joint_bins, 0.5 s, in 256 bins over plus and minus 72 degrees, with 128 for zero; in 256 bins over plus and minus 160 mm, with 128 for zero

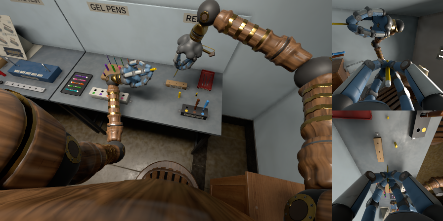R joints 25 81 -82 97 86 -83 -61, 683 65 240, 1 29 -96, -66 72 21, 0, tips 0 -10 179, 10 0 179, 0 10 179, -10 0 179. L joints 35 10 -14 95 128 -101 156, 560 203 292, -3 -86 50, 68 36 65, 7, tips 0 13 179, 13 0 179, 0 -14 179, -13 0 179. Torso joints 365. Camera 101 16 771, 47 10 -88, 22 -98 0

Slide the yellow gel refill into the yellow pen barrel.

160 105 145 165 140 149 135 0 128 128 128 128 128 128 128 128 128 128 128 128 128 128 128 128 128 128 128 0 128 128 128 128 128 128 128 128 128 128 128 128 128
